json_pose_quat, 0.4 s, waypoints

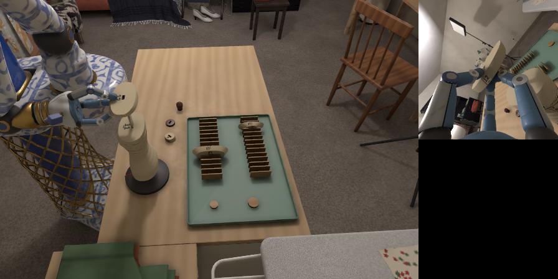R 279 -295 340, 99 14 1, 1 2 -100, 8, tips 0 -17 144, 6 7 141, -5 8 141. Base. Camera 475 -846 803, 5 66 -75, 100 -8 0
{"arm": {"position": [0.279, -0.295, 0.340], "rotation": [0.542, -0.524, 0.468, -0.462], "gripper": 0.008, "thumb": [0.000, -0.017, 0.144], "index": [0.006, 0.007, 0.141], "middle": [-0.005, 0.008, 0.141]}, "base": [0.000, 0.000, 0.000]}

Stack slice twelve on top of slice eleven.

{"arm": {"position": [0.279, -0.295, 0.329], "rotation": [0.541, -0.525, 0.468, -0.461], "gripper": 0.018, "thumb": [0.000, 0.010, 0.127], "index": [-0.018, -0.011, 0.120], "middle": [0.018, -0.010, 0.119]}}
